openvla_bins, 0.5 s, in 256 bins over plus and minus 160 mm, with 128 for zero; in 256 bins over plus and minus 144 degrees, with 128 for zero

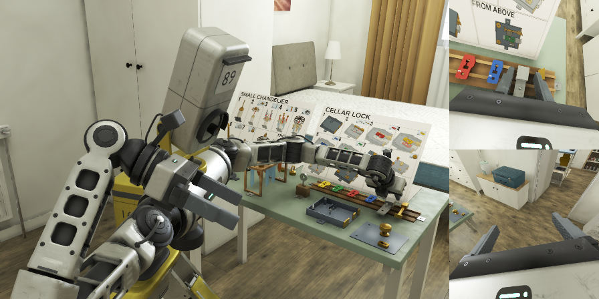R 10 87 579, 89 45 -1, -8 13 -99, 110. L 560 151 1310, 47 47 74, 75 23 -62, 41. Base. Camera 652, 0 -94 -34

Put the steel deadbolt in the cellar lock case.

128 128 128 128 128 128 255 128 149 136 128 128 128 96 128 128 128
